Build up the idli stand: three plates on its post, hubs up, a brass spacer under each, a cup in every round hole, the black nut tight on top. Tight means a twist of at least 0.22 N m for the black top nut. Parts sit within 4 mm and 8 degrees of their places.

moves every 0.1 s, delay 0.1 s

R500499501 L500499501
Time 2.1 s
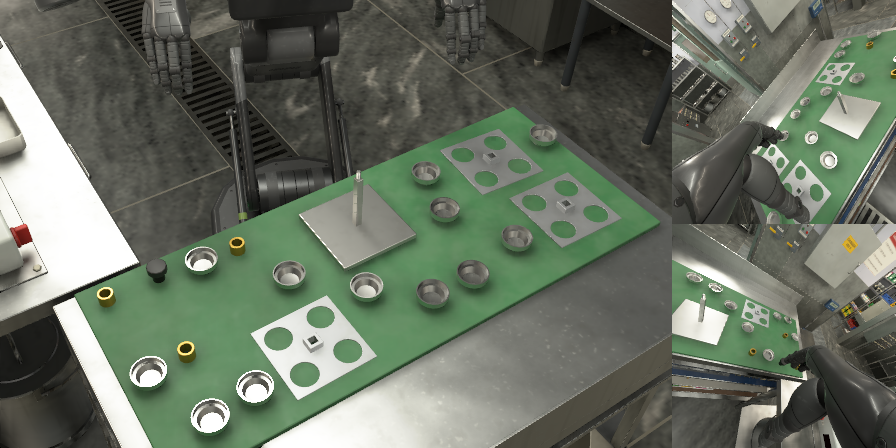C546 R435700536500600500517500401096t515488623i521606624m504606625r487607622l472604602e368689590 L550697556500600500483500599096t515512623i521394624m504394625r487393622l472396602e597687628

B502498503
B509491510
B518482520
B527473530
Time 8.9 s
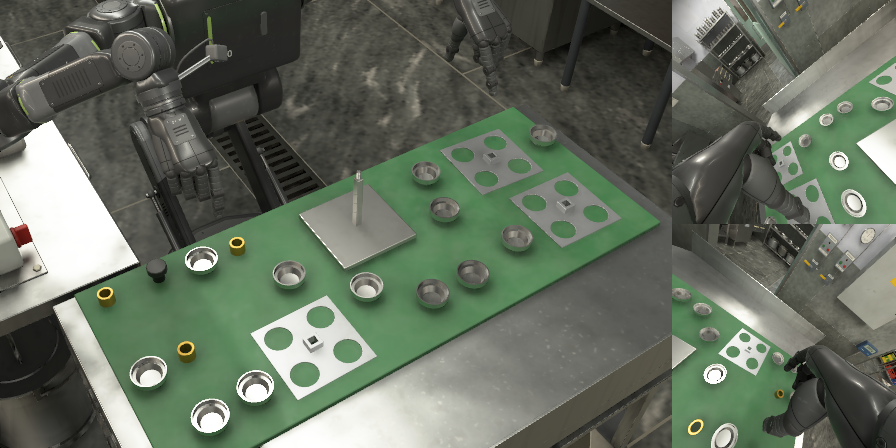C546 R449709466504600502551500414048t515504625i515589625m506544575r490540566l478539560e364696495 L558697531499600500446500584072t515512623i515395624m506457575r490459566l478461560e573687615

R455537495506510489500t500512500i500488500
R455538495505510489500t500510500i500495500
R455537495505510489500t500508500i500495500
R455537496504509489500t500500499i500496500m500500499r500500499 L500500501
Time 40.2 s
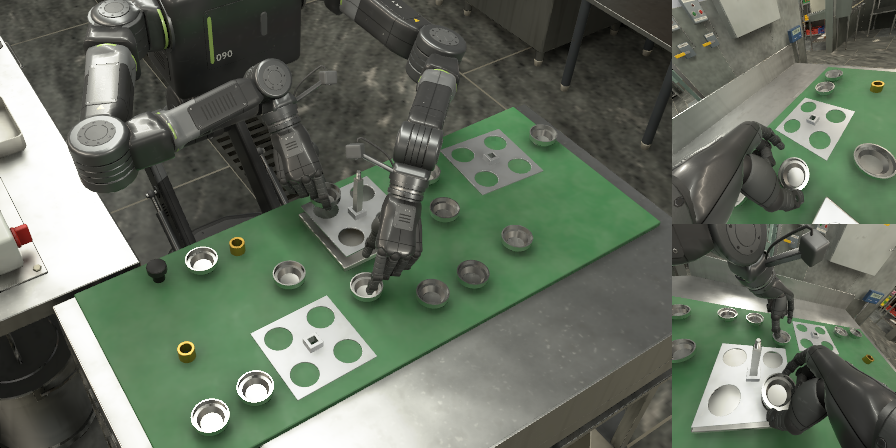C546 R496748508534594506518500402034t515513624i515579625m506544564r490542557l478542552e409707487 L515752466466594498495500600044t515494625i515413625m506457574r490460566l478461560e548715568

hold
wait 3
R499499500
hold
hold
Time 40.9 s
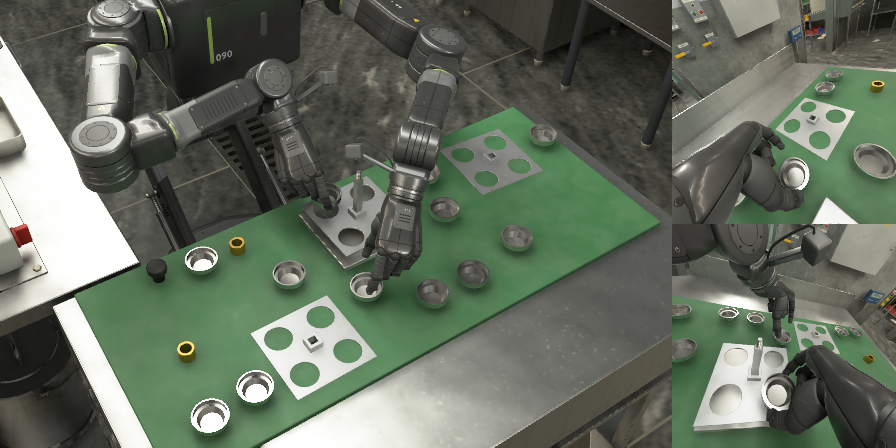C546 R496748508534594506518500402034t515513624i515579625m506544564r490542557l478542552e409707487 L515752466466594498495500600044t515494625i515413625m506457574r490460566l478461560e548715568

hold
R500506501 L499509501
R500512500 L499519501
R500515500 L499524501
R500513500t500506500i500495500 L500519501500501500500t500498500i500503500
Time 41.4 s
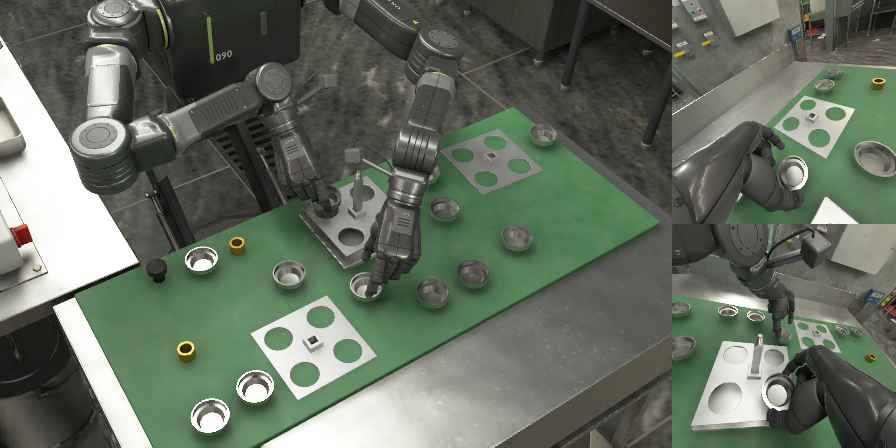C546 R496750508534594506518500402034t515513624i515579625m506544564r490542557l478542552e409708487 L515756466466594498495500600044t515494625i515413625m506457574r490460566l478461560e547717568

R500508501t500502500i500498500 L499512501t500496500i500505500
R499503501t500499500i500501500 Li500505500
R499500501t500499500i500501500 L500500501t500497500i500505500
Rt500498500i500502500 Lt500497500i500505500
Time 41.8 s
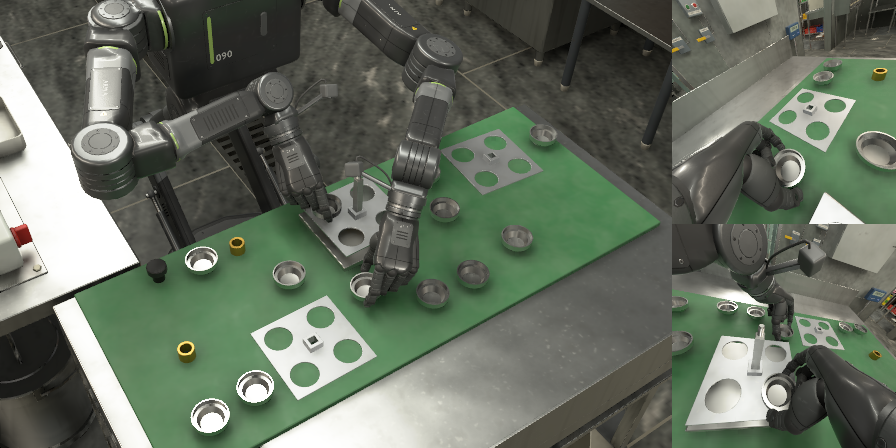C546 R496754508534594506518500402036t515512624i515581625m506544564r490542557l478542552e409711488 L515761466466594499496500600038t515490625i515418625m506457574r490460566l478461560e546720568

Rt500497500i500502500 Lt500497500i500505500
R500498501t500495500i500505500m500500502r500500501l500499501 Lt500497500i500505500
R498493501i500505500m500499505r500500502l500498503 Lt500501500i500501500
R495487500m500499507r500499506l500499503 Lt500496500i500504500m500500499r500500499l501499499
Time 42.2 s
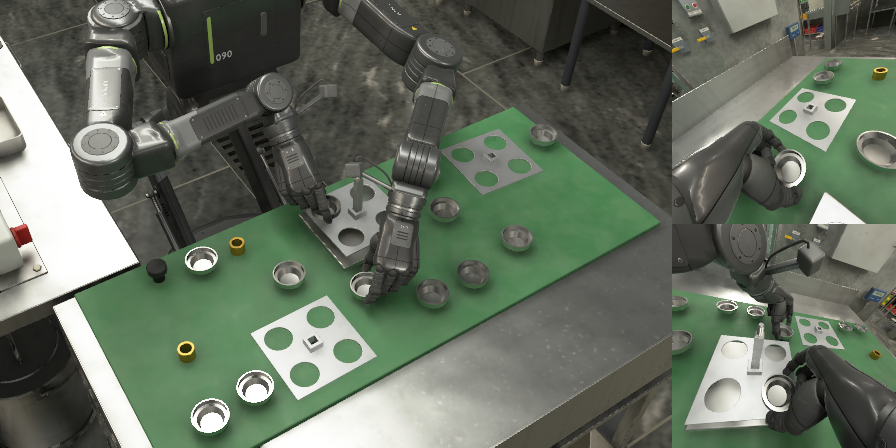C546 R496754508534594506518500402040t515509624i515583625m506544565r490542558l478541552e409711487 L515762466466594498496500600034t515488625i515422625m506457574r490460566l478461560e546720568

R491480495m500500506l501498503 Lt500493499i501507499m500500497r500500497l501499497
R487476488500498500500m500500505r500500504l501498503 L499498502
R483480473500496500500r500500502l501499503 L499493502t500492499i501508499m500500497r500500497
R480489458500495500500r500500502 L500487503m500500497r500500497l500500498
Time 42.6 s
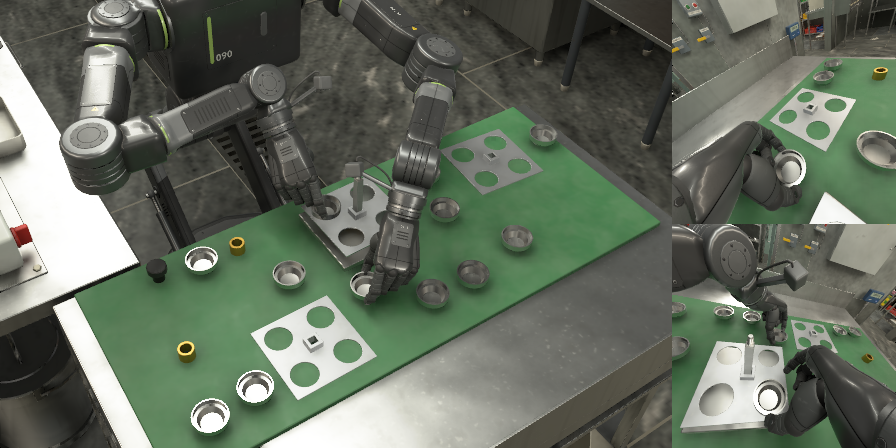C546 R493748505534594507518500402044t515506624i515587625m506544572r490541563l479539556e404707487 L515762466466594498496500600033t515488624i515423625m506457572r490460564l479460557e546720569

R478500448500495500500 L502476506m500500497l500500498
R479506446499494500500l500500501 L504468514m500500497r500500497l500500498e513483509
R482511451499494500500r500499501l500500501 L508465528m500500497r500500497l500499498
R486512458499495500500l500500501 L513468543
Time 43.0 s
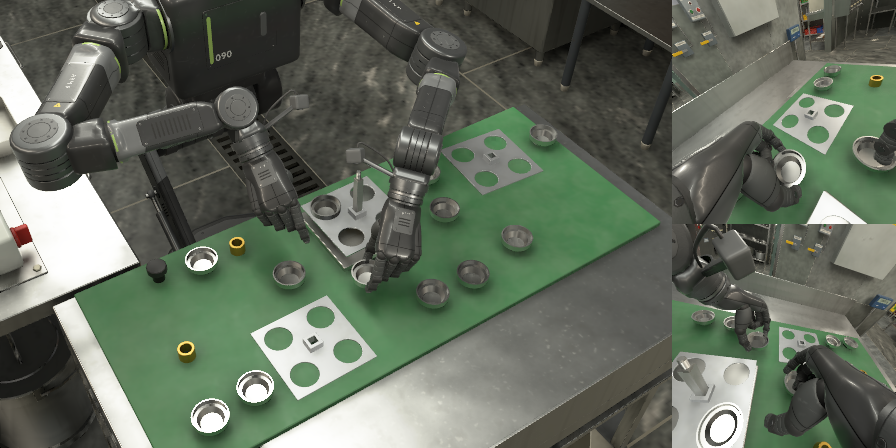C546 R485746486533594509526500403044t515506624i515587625m506543574r490541565l479539558e385706488 L515754469466594498496500600033t515488624i515423625m506457568r490460561l479460555e549716570

R491513472 L516479553m500499498r500499498l500499498
R496509484 L517488556
R498505494l500500501 L516499554501500501500
L513505547m500500499r499498499
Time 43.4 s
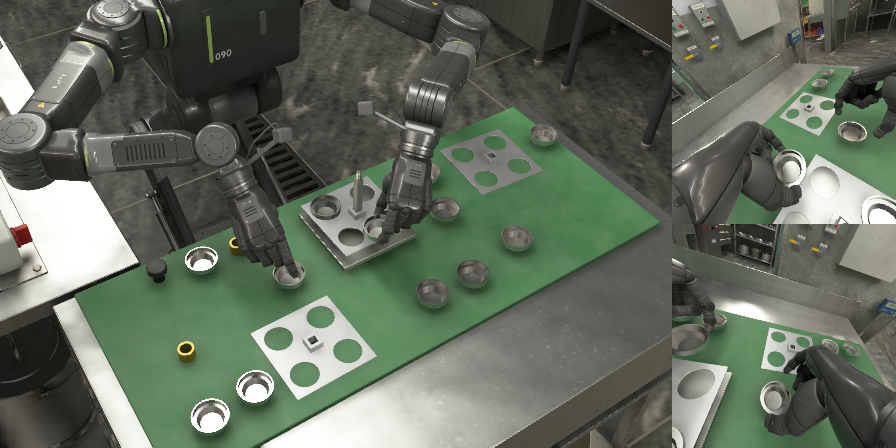C546 R480752473532594510530500405044t515506624i515587625m506543574r490540566l479539559e377708490 L522744490467594498496501600033t515488624i515423625m506456565r490459558l478459552e565714591

L509508533e514502530
L505507520
L502504509
L500502504
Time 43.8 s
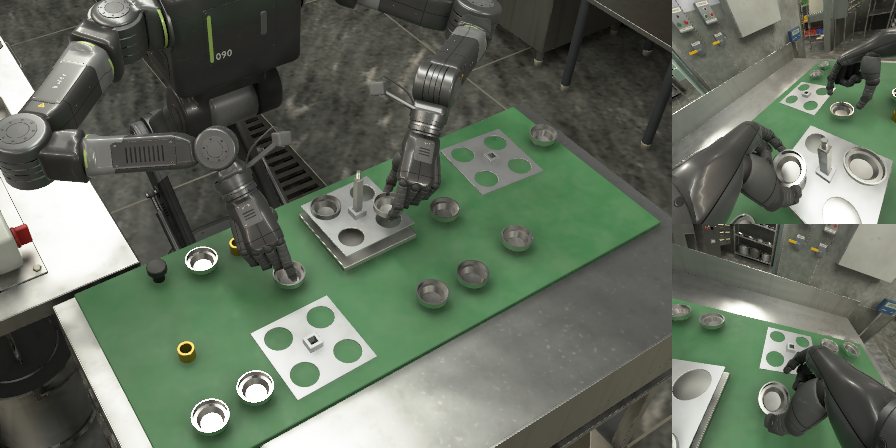C546 R480752473532594510530500405044t515506624i515587625m506543574r490540566l479539560e377708490 L525747502466594498496500600033t515488624i515423625m506456565r490457557l478459552e569715600

hold
hold
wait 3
L499499500
hold
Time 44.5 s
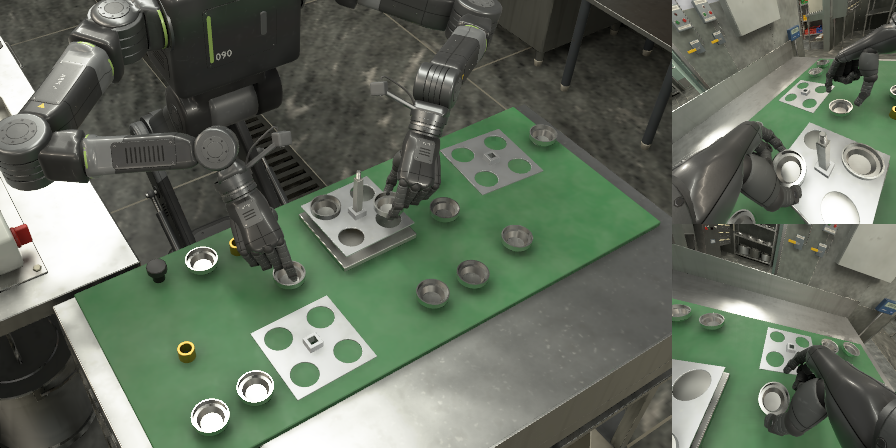C546 R480752473532594510530500405044t515506624i515587625m506543574r490540566l479539560e377708490 L525748502466594499496500600033t515488624i515423625m506456565r490457557l478459552e569715600

hold
hold
R500509501 L500505500
R501518501 L501511500500500499500
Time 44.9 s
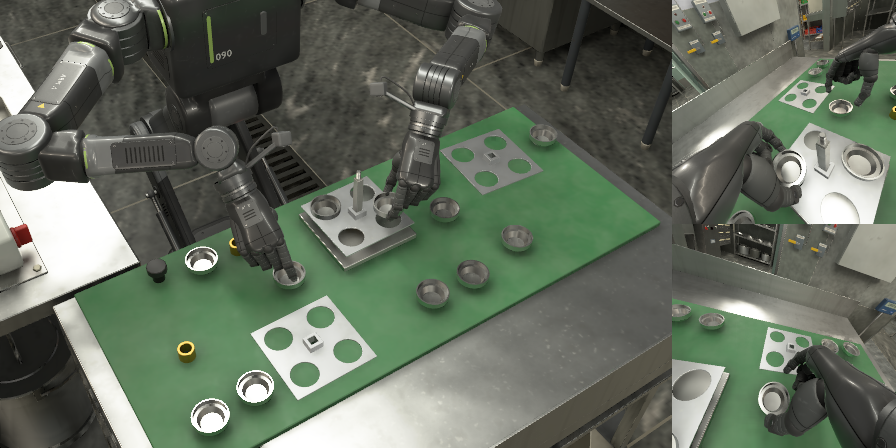C546 R480753473532594510530499405044t515506624i515587625m506543574r490540566l479539560e377709490 L525748502466594498496500600033t515488624i515423625m506456565r490457557l478459552e569715600

R501523502501500500500 L501515500t501492500
R500518501t500502500i500497500 L501511500t501494500i500506500
R499512501t500504500i500495500 L500508501t500498500i500502500
Rt500504500i500495500 L499503501t500501500i500499500
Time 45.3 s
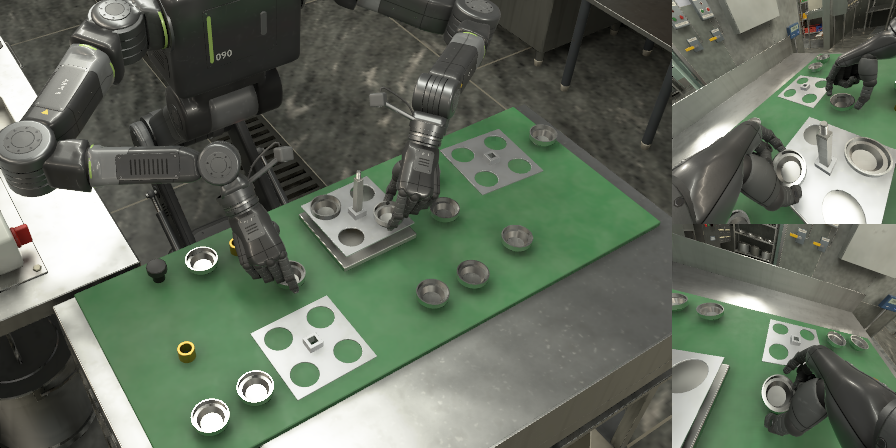C546 R480761473532594511530500405043t515507624i515585625m506543574r490540566l479539560e378712490 L526753502467594499496500600033t516488624i515423626m506456565r490457557l478459552e569717600

R500500501t500504500i500495500
Rt500504500i500495500 Lt500502500i501498500
Rt500504500i500495500 L500499502t500503500i500498500
Rt500503500i500495500 L500498503t500506500i500493500m500500502r500501501l500500501
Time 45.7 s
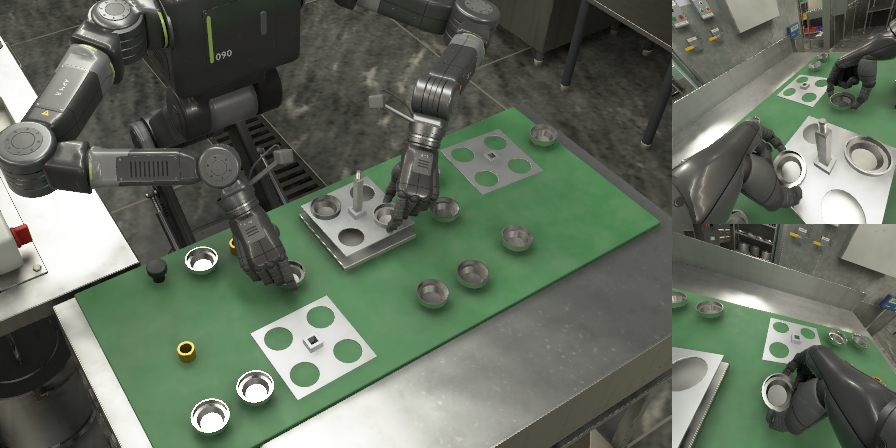C546 R480761473532594511530500405034t515512624i515579625m506543574r490540566l479539560e378713490 L525754502467594499496500600037t515490624i516420625m506456565r490457557l478459552e569718600

Rt500501500i500498500 L502494503t500507500i500493500m500501505r500502503l500500503
Rt500505500i500494500m500500498r500500498l500501498 L504489501t500504500i500494500m500501507r500502504l500501503
Rt501507499i501493499m500500497r500500497l501500497 L507481498500499500500t499500500m500500506r500501506
R500498501t501508499i501492499m500500497l501501497 L510478494500497500500t500498500m500500504l500500502
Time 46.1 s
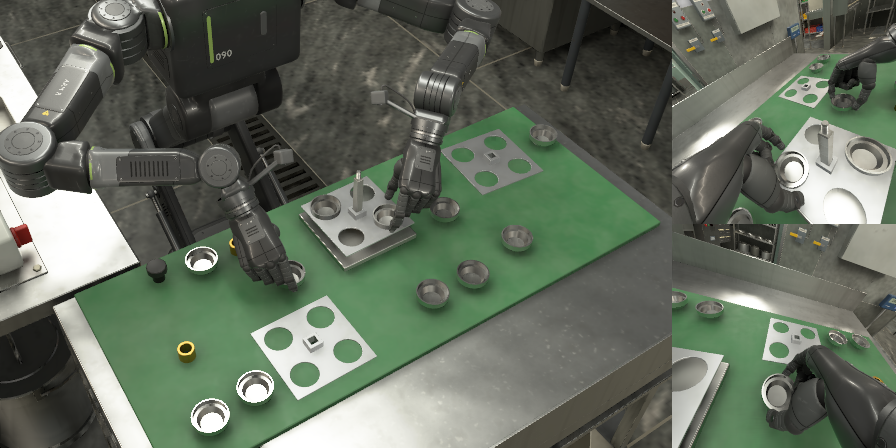C546 R480761473532594511530500405033t515513624i515578626m506544572r490540564l479539558e378713490 L527750502467594499495500600045t515495624i515413626m506457571r490460561l478460555e569716600

R500495501t501509499i501492499m500500497r500500497l501501497 L514480482500494500500m500500503r500500504l501500502
R501490502t500508499m500500497r500500497 L517486469500490500500
R505481504m500500497l500500498 L519494457500486500500r500500502l500500502
R510475508m500500497r500500497l500500498 L519500452500485500500l500500502e482494465
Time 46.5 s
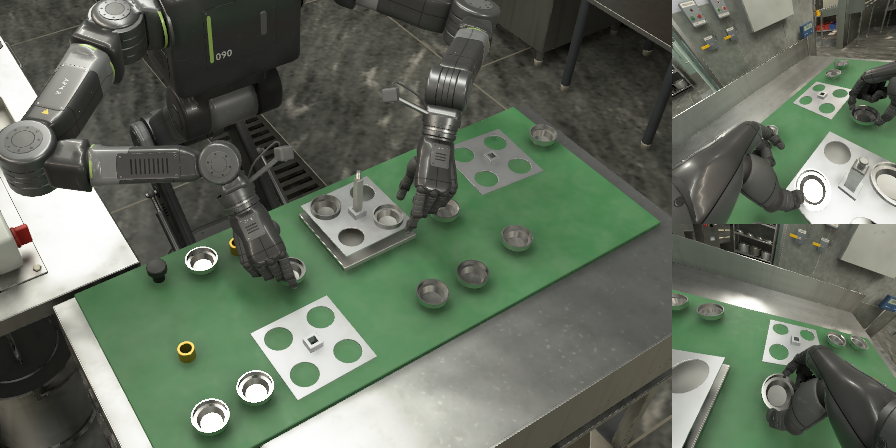C546 R481759473532594510530500405033t515513624i515578625m506544569r490540561l479540555e378712490 L533745493467594495485500599044t515494624i515413626m506457574r490460565l478460557e568714596

R521472515 L517506451499485500500e479495463
R531473522t500508500m500500497r500501498l500501498 L517509452499484500500
R539478527e545489493 L515511457499486499500l501501501
R542485529e547491495 L512511465499489499500
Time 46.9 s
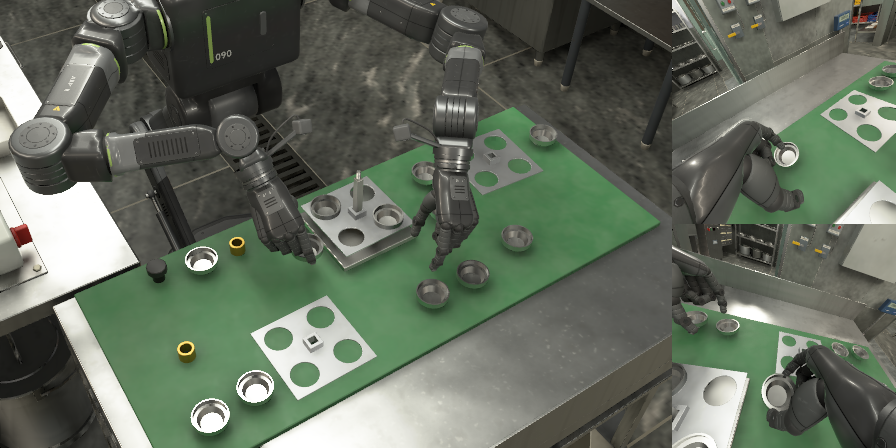C546 R490749479533594511530500405033t515513624i515578625m506544566r490540559l479541553e386708488 L540748473467594489465499594044t515494624i515413626m506457574r490460566l478460559e559712581

R540492528m500501499r500501499 L508510476499493499500
R533498524 L505509487
R522501517 L502505495
R513503511500499499500
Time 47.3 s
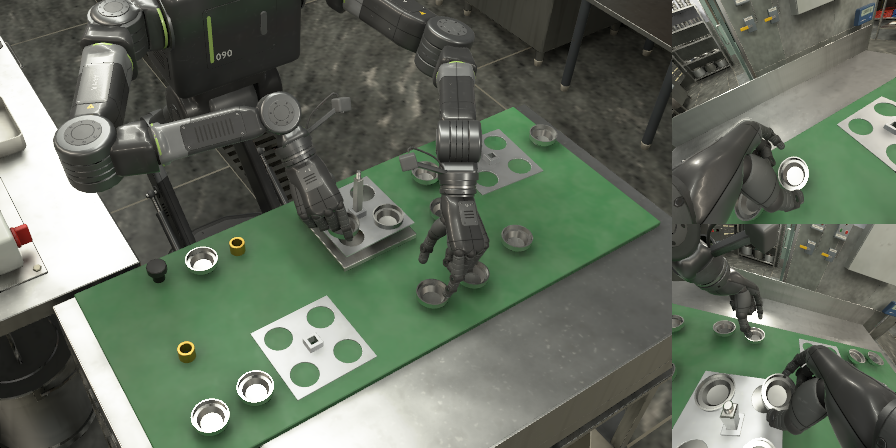C546 R505747489532594511530501405033t515513625i515578625m506544564r490541558l479541553e404706487 L543752464469594486458499591044t515494624i515413626m506457574r490460566l479461560e552712572

hold
R501500502
hold
hold
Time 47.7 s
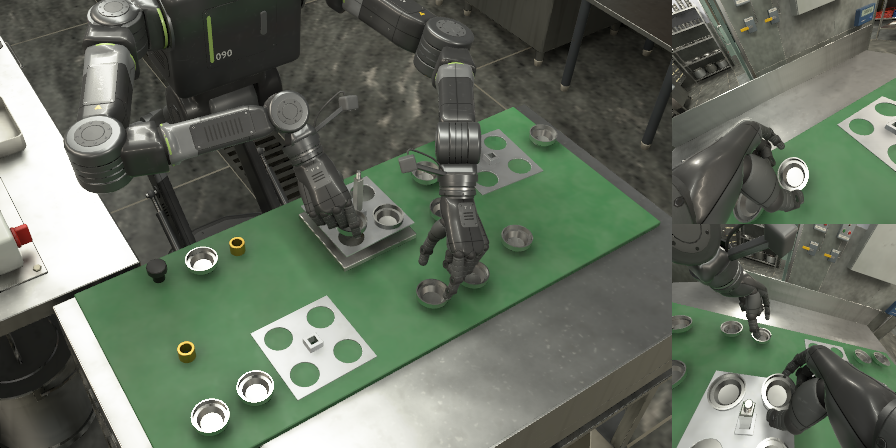C546 R507748491533594511531500405033t515513625i515578625m506545564r490541558l479541553e408707487 L543752463469594486458500591044t515494624i515413626m506457574r490460566l479461560e551713572

hold
R500506500 L500509500
R500512499 L499518500
R500515499 L499523501
R499512500t500506499i500494499r500501499 L500518501t500498500i500502500
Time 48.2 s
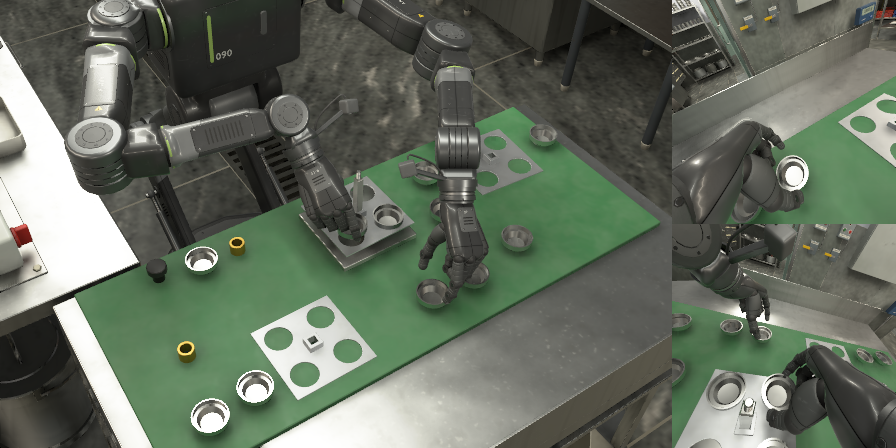C546 R508750491533594511531500405033t515513625i515578625m506545564r490541558l479541553e408708487 L543756463469594486458500591044t515494624i515413626m506457574r490460566l479461560e551715571

R499508501t500502500i500498500r500501500 L500512501t500496500i500505500
R499504501t500499500i500501500r500499500
Rt500499500i500501500r500499500 L499500501t500496500i500505500
Rt500498500i500502500 Lt500496500i500505500
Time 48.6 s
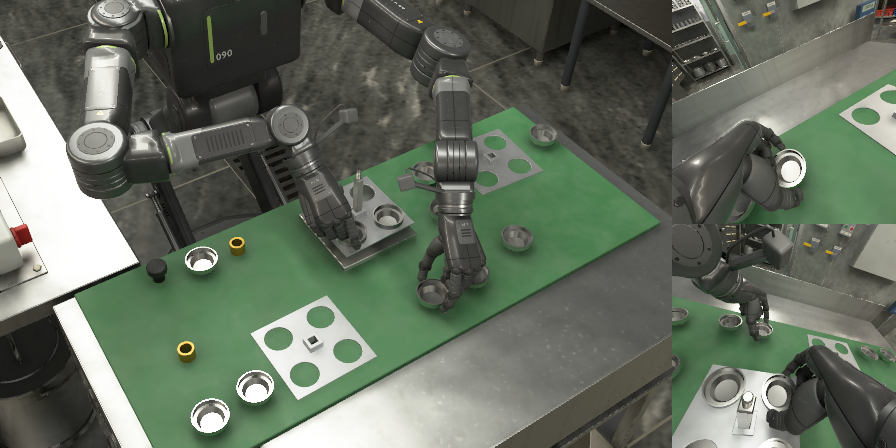C546 R507754490533594511531500405035t515512624i515578625m506545564r490542558l479541553e407710487 L543761463469594486458500591039t515491624i515417626m506457574r490460566l479461560e550717572

R500499502t500498500i500502500 Li500505500
R499498502t500495500i500507500m500500502r500500501l500500501 Lt500497500i500505500
R498493501i500507500m500499505r500499504l500500503 Lt500501500i499500500
R495487499m500499507l500499503 Lt500496500i500504500m500500499r500500499l500500499
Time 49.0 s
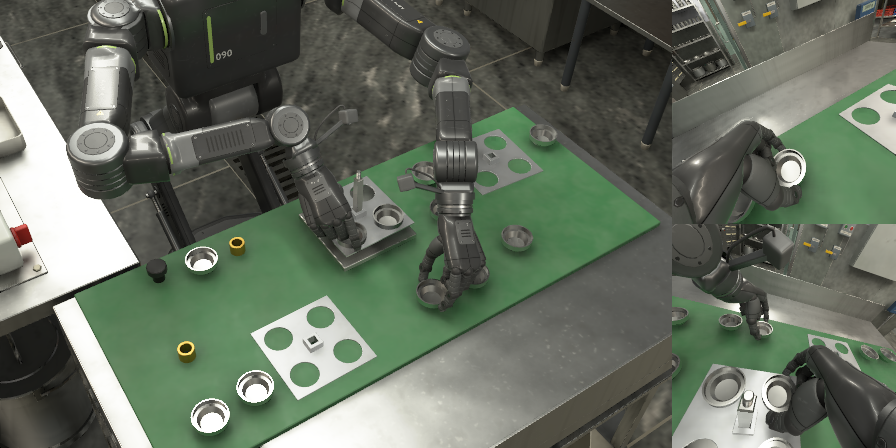C546 R507754491533594511531500405039t515509624i515582625m506545565r491541558l478541553e407710487 L543762463469594486458500591034t515488624i515421626m506457574r490460566l479461560e550718572

R489479495m500499507l500499503 Lt500493499i500507499m500500497r500500497l500500497
R480474490t500504500i500497500m500500506r499500505l501498505 L500498502
R469475479500501499500t500509500i500491500m500500503 L500494502t500492499i501508499m500500497r500500497
R460482470500501498500t500512500i500488500 L500489504m500500497r500500497l501499498
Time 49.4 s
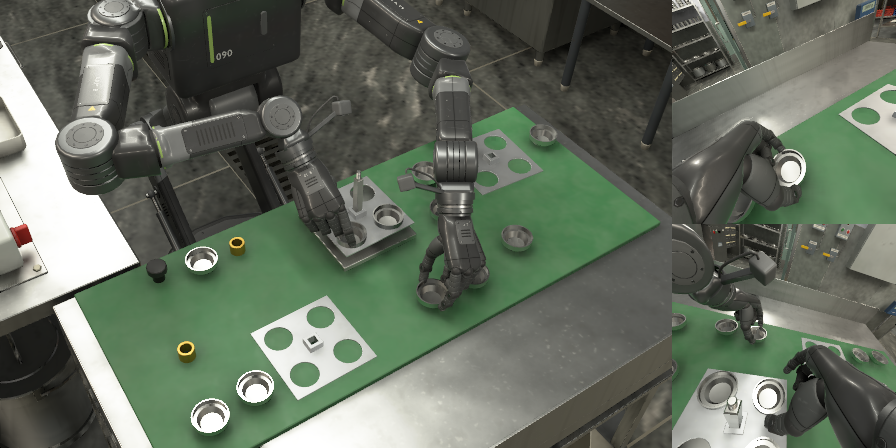C546 R503747488533594511531500405043t515507624i515586625m506543573r490540562l478539557e403707487 L543761463469594486458500591033t515487624i515422625m506457572r490460564l479461557e550718572

R455491464501500497500t500511500i500490500 L501481510m500500497l501499498
R454496462501499497500t500502500i500497500l500501499 L502475519500501500500m500500497r500500497l501499498
R454501462501500497500t500498500i500498500l500501500 L503472532m500500497r500500497l500500498e526488528
R455502462501500497500t500502500i500498500 L502474544500503500500
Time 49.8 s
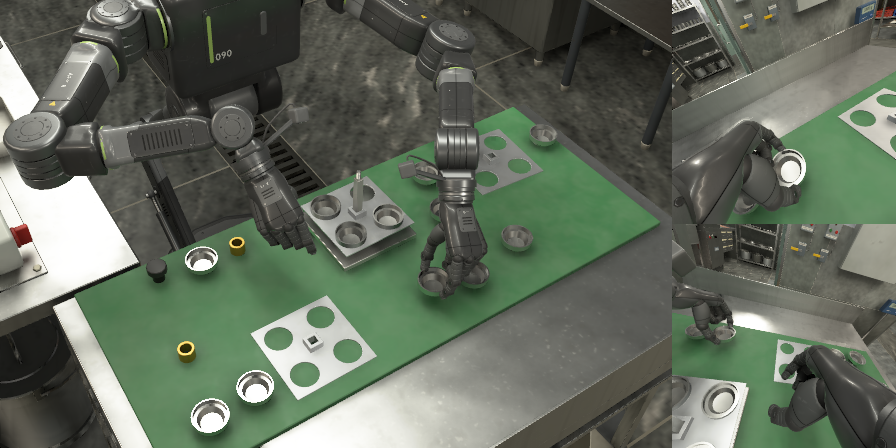C546 R484743472537592512531500405026t515518625i515575625m506543574r490540566l479539559e377706490 L544754468469594486458500591032t515487624i515422625m506457568r490460561l479460555e557714578

R456505463501500497500i500495499 L498478552500503501500m500499498r500499498l500499498
R456506461t500502500i500499500 L494481554500504501500
R456508462500501497500t500502500i500498500 L487486554501504501500
R456509461501501497500t500501500i500501501e472499515 L481489553501504500500m500500499r500499499e518496540
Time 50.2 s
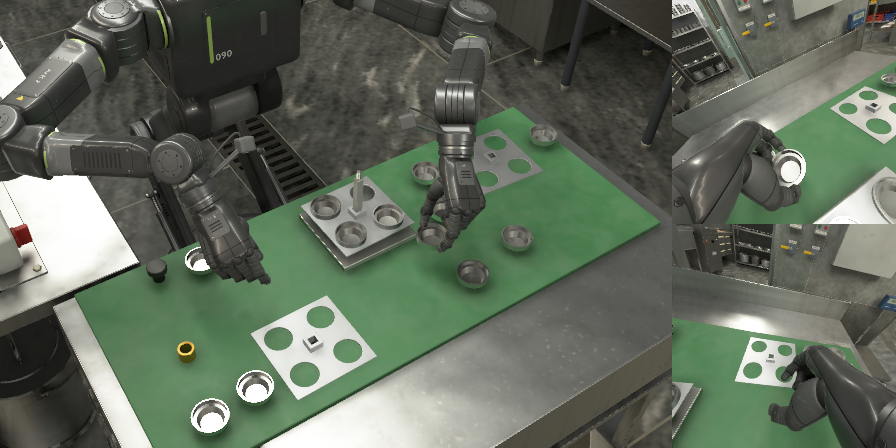C546 R466745457540591513530500405023t515520625i515572625m506543574r490540566l479540560e361707496 L542746488469594486462501592033t515487624i515422625m506456565r490459558l479459552e568712596

R456510461501500497500e477498513 L474491551501504500500e514495536
R458510462500500497500i500501500 L469494548500504501500e510496530
R461512466500500498500 L462497543501504501500
R467512471500500498500 L459501538501503501500
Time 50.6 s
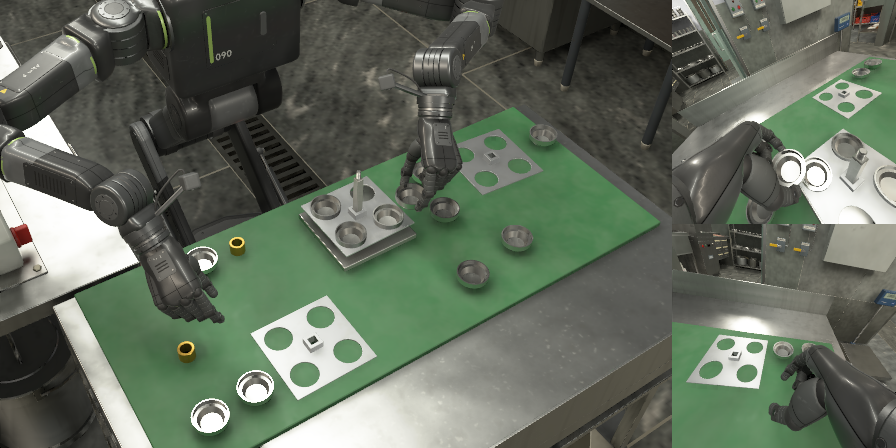C546 R449750441544589514530500405023t515520625i515573626m506543574r490540566l479540560e353707501 L532743508468594487466501594033t515487624i515422625m506456565r490458558l479459552e573711609

R477509479 L459505530501503500500
R486507487500501500500 L464510522500503501500
R494503496 L475511513
L486510507
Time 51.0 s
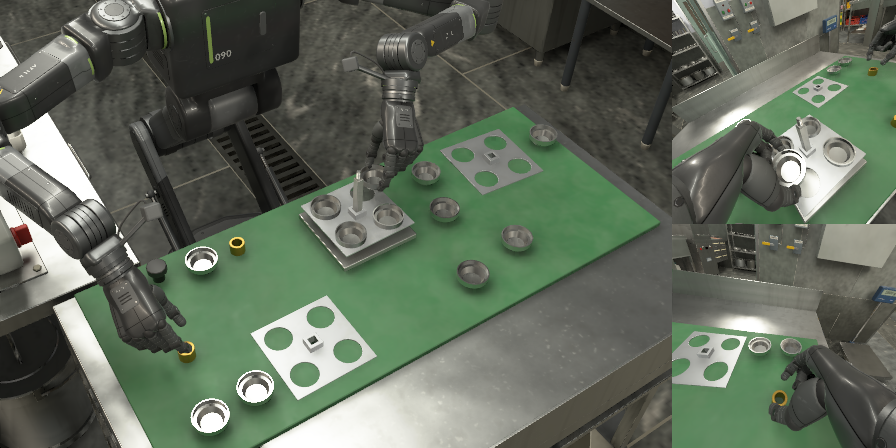C546 R441754433545588514530500405023t515520625i515573626m506543574r490540566l479540560e352708502 L518745518468594489469501595033t515487624i515422625m506456565r490458558l479459552e573712610

L495506503
hold
hold
hold
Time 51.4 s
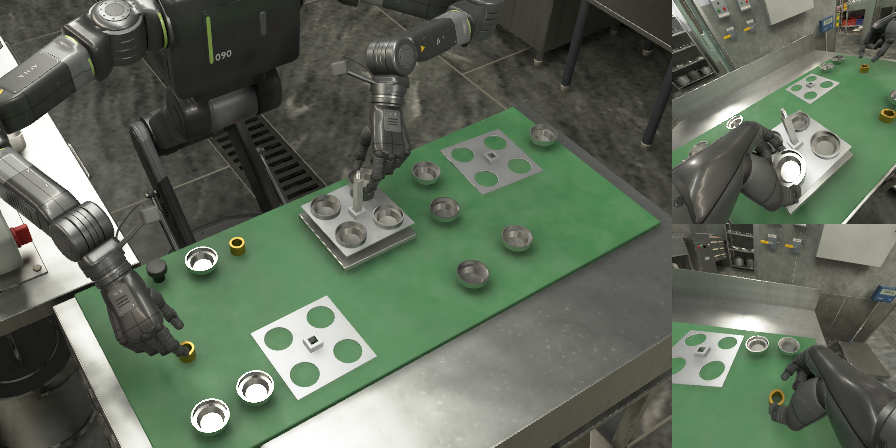C546 R440754433545588514530500404023t515520625i515573626m506543574r490540566l479540560e352708502 L514748519467594489470500595033t515487624i515422625m506456565r490458558l479459552e572714610

hold
hold
R501498502 L501498502
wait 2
R501498501 L501499501
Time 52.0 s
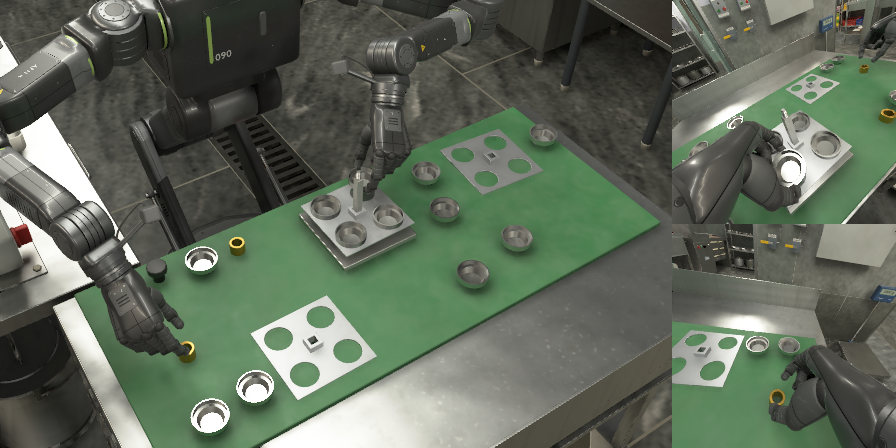C546 R440754433545588514530500404023t515520625i515573626m506543574r490540566l479540560e352708502 L514748519467594489470500595033t515487624i515422625m506456565r490458558l479459552e572714610

hold
hold
R500509501 L500506500501500499500t501491500i501509499r500499499
R501518501 L500512500m500499499l500500499
R501523501 L499515500
